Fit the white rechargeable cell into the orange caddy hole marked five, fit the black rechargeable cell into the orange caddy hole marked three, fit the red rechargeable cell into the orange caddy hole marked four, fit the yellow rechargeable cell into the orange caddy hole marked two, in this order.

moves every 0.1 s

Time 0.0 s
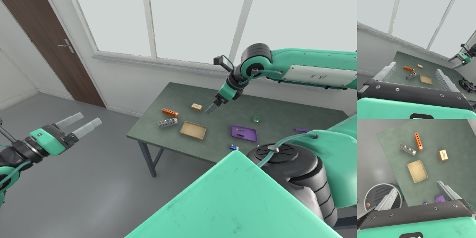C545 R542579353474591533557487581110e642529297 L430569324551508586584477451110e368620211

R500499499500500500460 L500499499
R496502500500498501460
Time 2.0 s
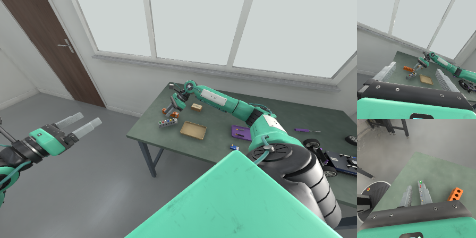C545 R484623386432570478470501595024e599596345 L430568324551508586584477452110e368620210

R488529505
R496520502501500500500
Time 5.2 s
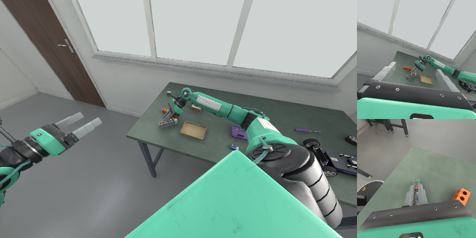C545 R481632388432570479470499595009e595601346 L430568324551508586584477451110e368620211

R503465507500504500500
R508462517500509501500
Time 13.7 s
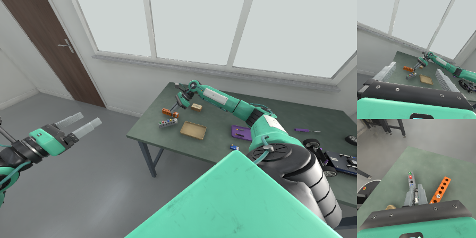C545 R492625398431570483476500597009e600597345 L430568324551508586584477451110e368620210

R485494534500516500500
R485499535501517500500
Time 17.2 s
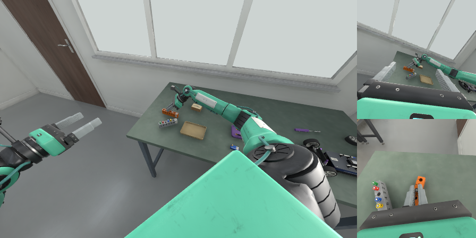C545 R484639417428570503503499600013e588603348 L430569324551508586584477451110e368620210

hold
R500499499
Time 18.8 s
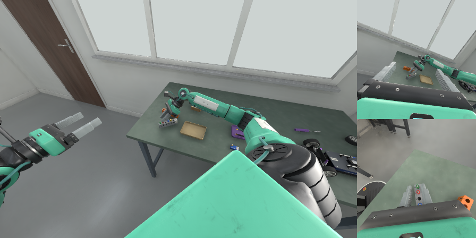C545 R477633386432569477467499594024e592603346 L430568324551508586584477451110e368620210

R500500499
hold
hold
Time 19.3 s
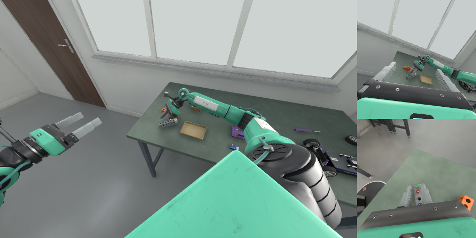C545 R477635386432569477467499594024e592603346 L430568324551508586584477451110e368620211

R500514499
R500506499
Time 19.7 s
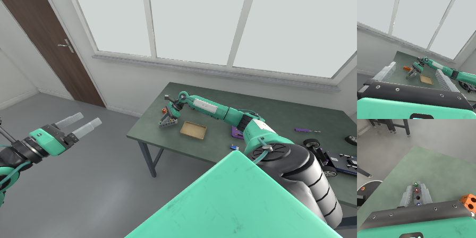C545 R477639386432569477467499595024e591605346 L430568324551508586584477451110e368620210

R500499499
hold
R500499499500500499476
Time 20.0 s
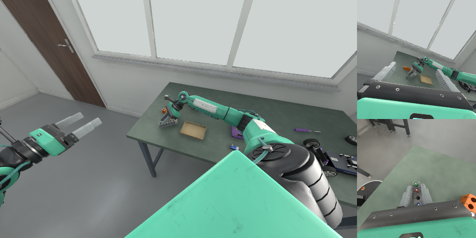C545 R477639386432570477467499595024e591605345 L430568324551508586584477451110e368620210

hold
hold
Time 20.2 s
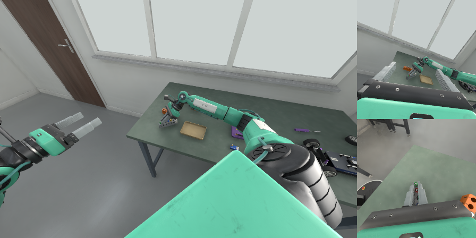C545 R477639386432570477467500595009e591605346 L430568324551508586584477451110e369620210

hold
R500498499
R500492499
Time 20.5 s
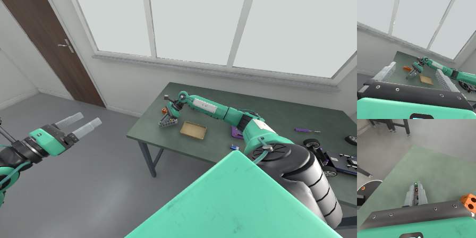C545 R477639386432570477467500595009e591605346 L430568324551508586584477451110e368620210

R500484499
R500479499
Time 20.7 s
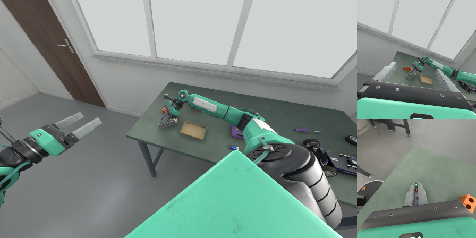C545 R477636386432570477467500594009e591604346 L430568324551508586584477451110e368620210

R501477500
R503477507500504501500
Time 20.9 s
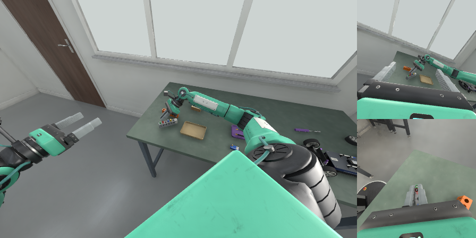C545 R477631386432570477467499595009e592602347 L430568324551508586584477451110e369620210

R506479515500508501500
R507486519500512500500
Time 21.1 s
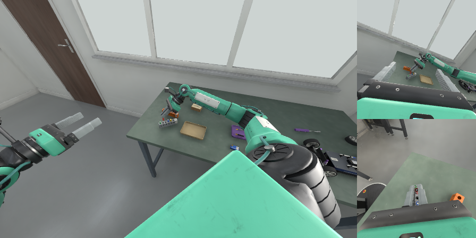C545 R479627390431569481473499596009e593600347 L430568324551508586584477451110e369620210

R506493519500516500500
R506496519500518500500
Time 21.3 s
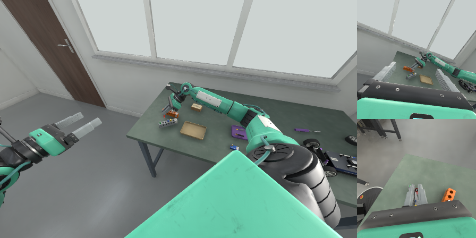C545 R480625394429570489484500599009e595599347 L430568324551508586584477451110e368620210

R507497519501518500500
R507499519501518500500
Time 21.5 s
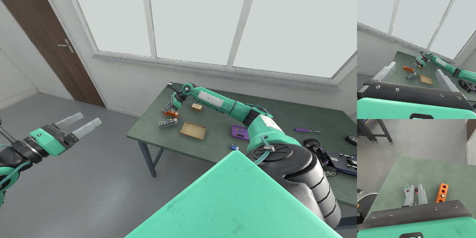C545 R481625398428570499498500600009e597598346 L430568324551508586584477451110e368620210

R507500519500517500500
R507500519500517500500
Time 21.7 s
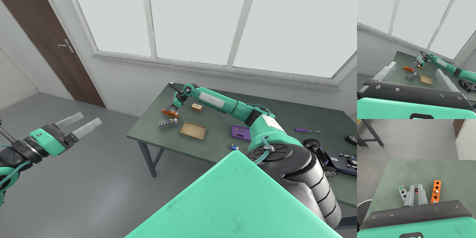C545 R483625403428569508511500599009e599597346 L430568324551508586584477451110e368620210

R507500519500518500500
R508500519501518500500
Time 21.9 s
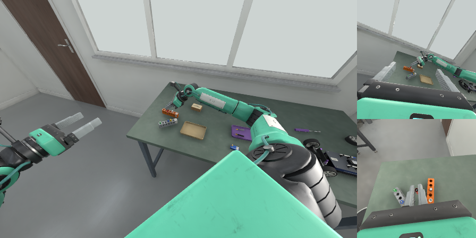C545 R485625407430569517524500597009e600596345 L430569324551508586584477451110e368620210

R508502520501516500500
R507507520500511500500
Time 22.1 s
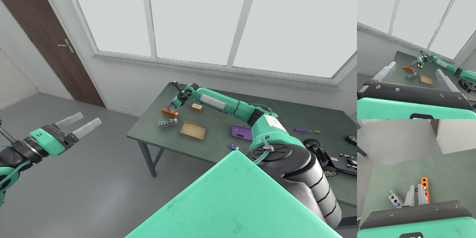C545 R487626412433569526536500593009e600596345 L430568324551508586584477451110e368620211

R506511517500506500500
R504509509500503500500
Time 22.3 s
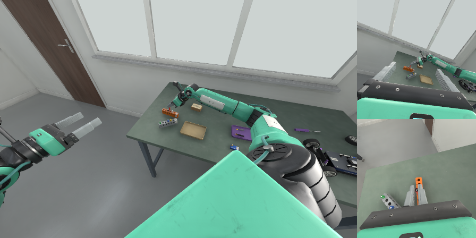C545 R488628416434569529540500591009e600597345 L430568324551508586584477451110e368620210

R502504502
hold
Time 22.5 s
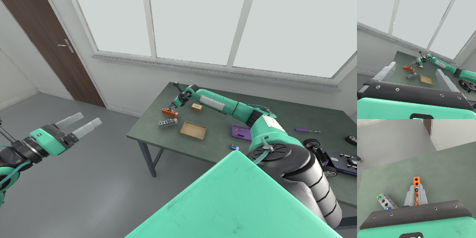C545 R488630417434569530541500591009e600597345 L430569324551508586584477451110e368620210

hold
R500499499
hold
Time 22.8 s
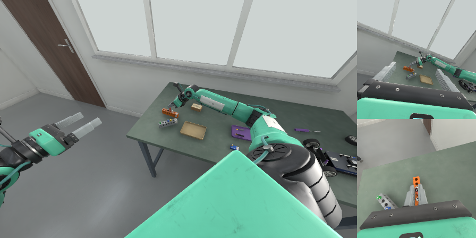C545 R488630417434569530541500591009e600597345 L430568324551508586584477451110e368620210

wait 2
R500500498
R500501497501500500500
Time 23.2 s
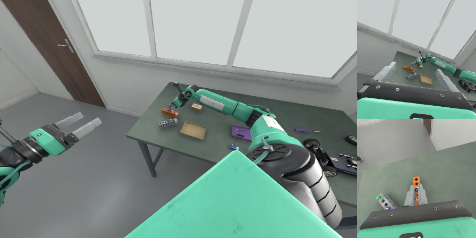C545 R488630417434569530541500591009e600597345 L430568324551508586584477451110e368620210

R500502496
R500503497
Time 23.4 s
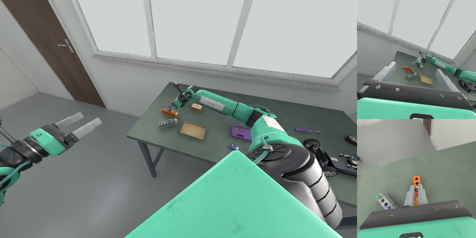C545 R488631416434569530541500591009e600598345 L430568324551508586584477451110e368620210

R500504498
R500504499
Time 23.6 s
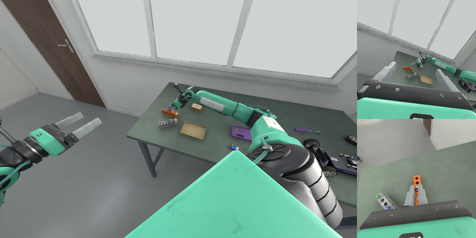C545 R488632416434569530541500591009e600598344 L430568324551508586584477451110e368620210

R500504499
R500504499
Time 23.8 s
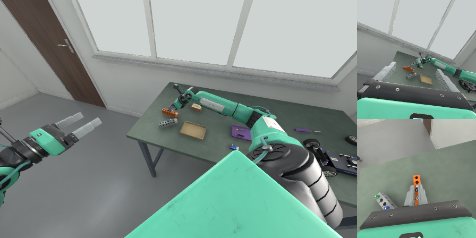C545 R488633416434569530541500591009e600598344 L430569324551508586584477451110e368620210

R500505499
R500505499
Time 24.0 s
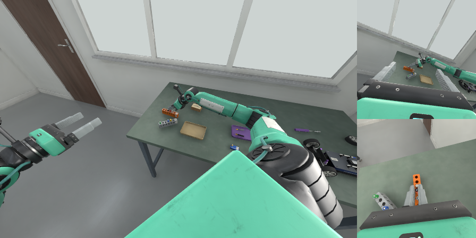C545 R488634416434569530541500591009e600599344 L430568324551508586584477451110e368620210

R500504499
R500504499
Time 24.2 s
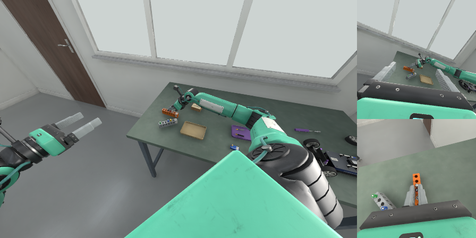C545 R488635416434569530541500591009e600599344 L430568324551508586584477451110e368620210

R500504498
R500505498
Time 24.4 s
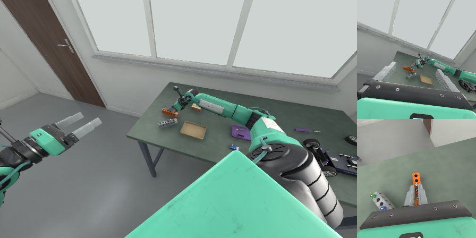C545 R488637416434569530541500591009e600600344 L430568324551508586584477451110e368620210

R500505498500500499500
R500504499
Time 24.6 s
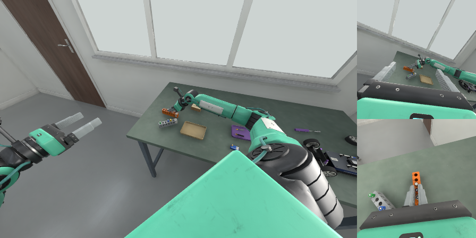C545 R488638416435570530541499591009e599600344 L430568324551508586584477451110e368620210

R500502499
hold
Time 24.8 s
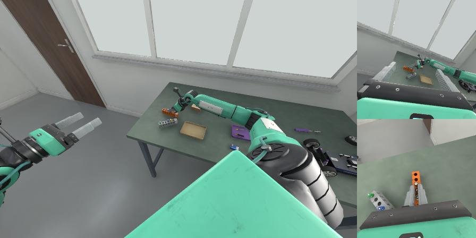C545 R488639416435570530541499591009e599600344 L430568324551508586584477451110e368620210

hold
R500500499500500500515
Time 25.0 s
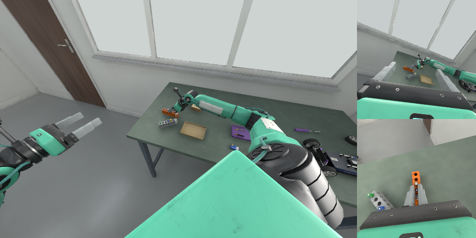C545 R488639416435570530541499591009e599600344 L430568324551508586584477451110e368620211

hold
hold
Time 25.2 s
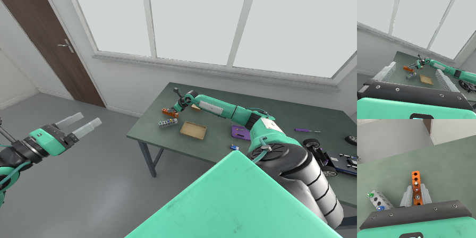C545 R488639416435570530541499591024e599601344 L430569324551508586584477451110e368620210

hold
R500494498
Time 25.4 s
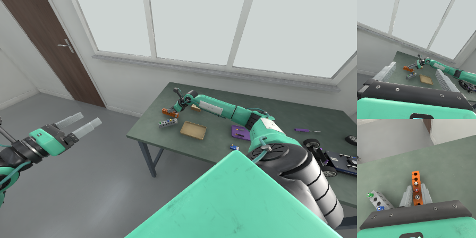C545 R488639416435570530541499591024e599601343 L430569324551508586584477451110e368620210

R500485498
R500479495500497500500
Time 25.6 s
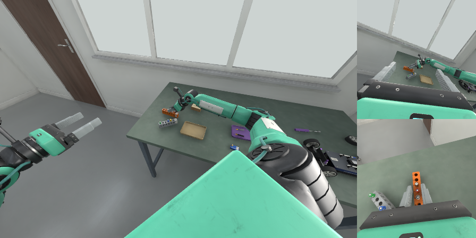C545 R488637416435570530541499591024e600600344 L430568324551508586584477451110e368620210

R501478488500491500500
R501482483500485500500
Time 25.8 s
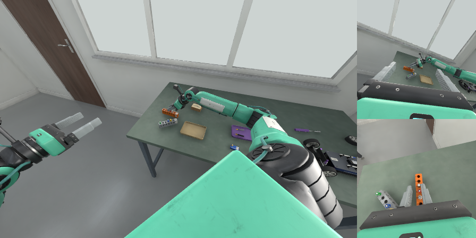C545 R489632414433570526536499593024e601598344 L430568324551508586584477451110e369620210

R501488481500482500500
R501493480500481500500
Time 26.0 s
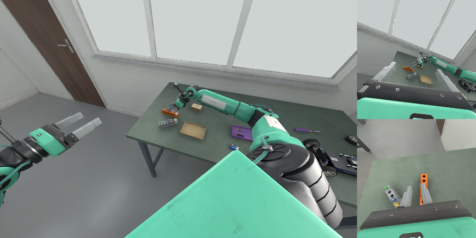C545 R489630410430570517523499597024e601596344 L430568324551508586584477451110e368620211

R501496479500481500500
R502498479500481500500
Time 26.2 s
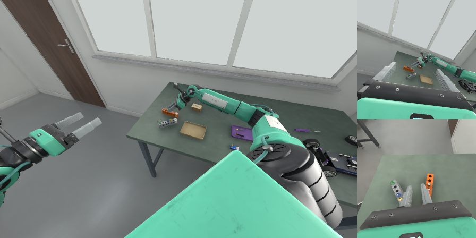C545 R489629405429570507509499600024e602596344 L430568324551508586584477451110e368620210

R502499479500481500500
R502500480499481500500
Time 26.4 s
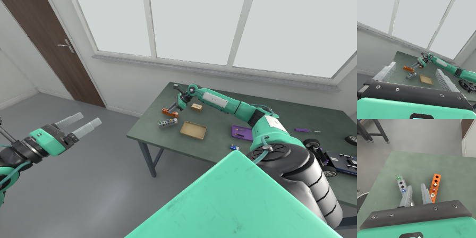C545 R489629401429570497495499600024e601597344 L430568324551508586584477451110e368620210

R501500480499481500500
R501503479500483500500
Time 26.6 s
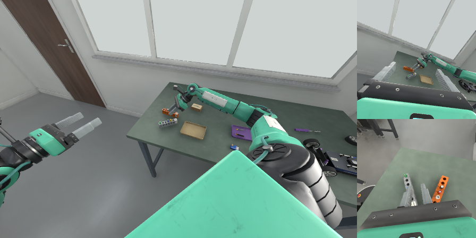C545 R489629397430570486480499598024e600597345 L430568324551508586584477451110e368620210

R502508479500487500500
R502509483500492500500
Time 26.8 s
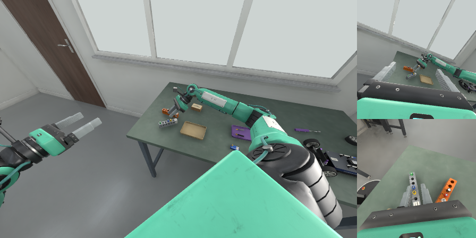C545 R490631393432570479470499596024e600598345 L430569324551508586584477451110e369620210

R501506491
R500502497500499500500
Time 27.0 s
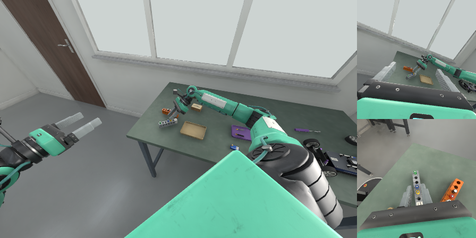C545 R490633391432570478468499595024e600599344 L430568324551508586584477451110e368620210

hold
hold
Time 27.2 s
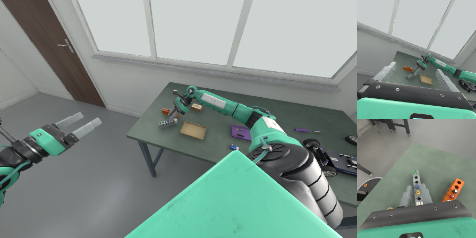C545 R490633391432570477467499594024e600599344 L430568324551508586584477451110e368620210

R500499499
hold
R500504499
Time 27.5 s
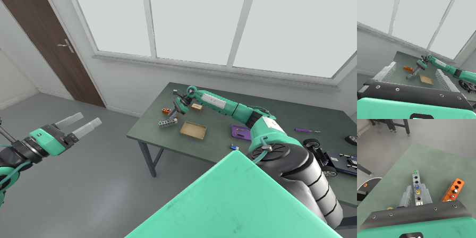C545 R490633391432570477467499595024e600599344 L430568324551508586584477451110e368620210

R500513499
R500516499
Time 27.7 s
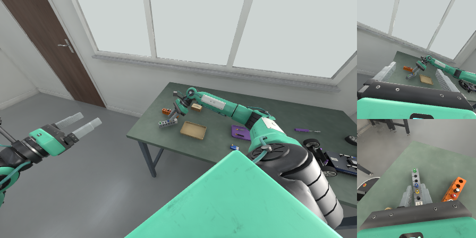C545 R490637391432570477467499595024e599600344 L430568324551508586584477451110e368620210

R500510498
R500503499
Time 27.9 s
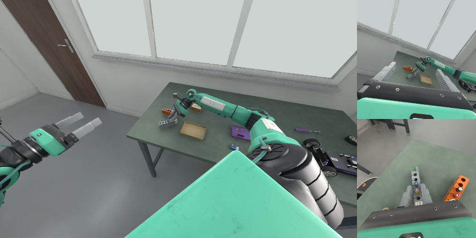C545 R490639391432570477467499595024e599601343 L430569324551508586584477451110e368620210

R500500499
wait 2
R500499499500500500476
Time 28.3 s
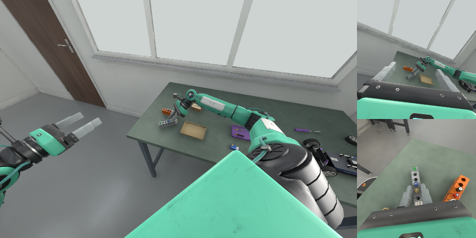C545 R490639391432570477467499595024e599601343 L430568324551508586584477451110e368620210

hold
hold
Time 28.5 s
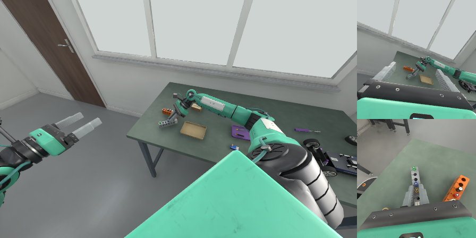C545 R490639391432570477467499595010e599601343 L430568324551508586584477451110e368620210

hold
R500494499
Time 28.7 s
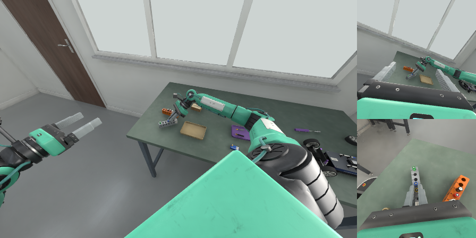C545 R490639391432570477467499595009e599601343 L430568324551508586584477451110e368620210

R500488499
R500481499
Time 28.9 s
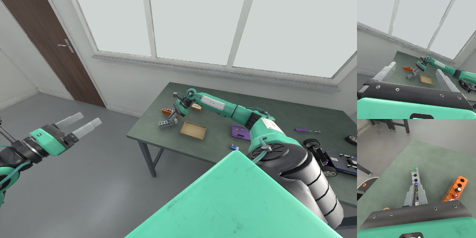C545 R490637391432570477467499595009e599600344 L430568324551508586584477451110e368620210

R500477498
R499474501500502500500
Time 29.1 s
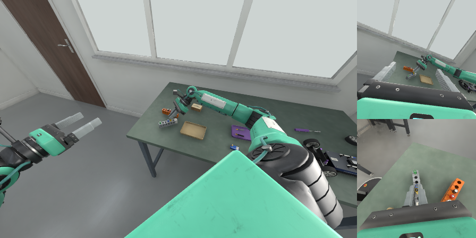C545 R490632391432570477467499595009e600599344 L430568324551508586584477451110e368620210

R497470506500506500500
R496472512500511500500
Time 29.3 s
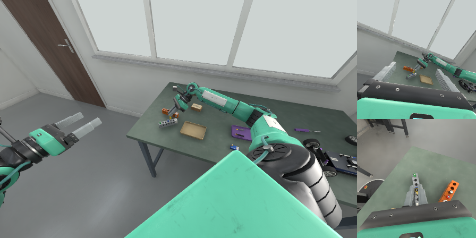C545 R489626392431570480471500596009e600597345 L430568324551508586584477451110e368620210

R494480517500515500500
R493488520500517500500
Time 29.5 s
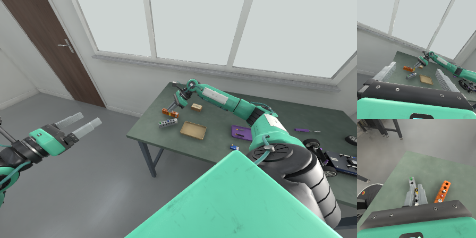C545 R488622396430570487482500598009e600595346 L430568324551508586584477451110e368620211

R492493522501518500500
R492496523501518500500
